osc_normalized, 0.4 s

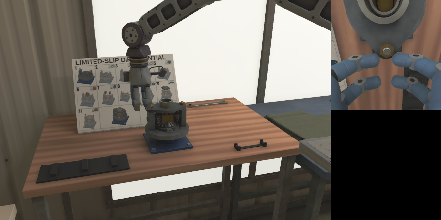R 668 574 138, 0 0 -100, -100 1 0, 16, tips 18 -16 130, 18 16 131, -18 15 131, -18 -15 130. Base. Camera -239 705 496, 90 -22 -37, -24 -97 -2

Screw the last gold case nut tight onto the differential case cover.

[-0.037, -0.086, -0.002, 0.005, -0.005, 0.504, 0.77, 0.000, 0.000, 0.000, 0.000, 0.005, -0.004, 0.000, 0.000, 0.000, 0.000, 0.000, 0.000, 0.000, 0.000, 0.000]
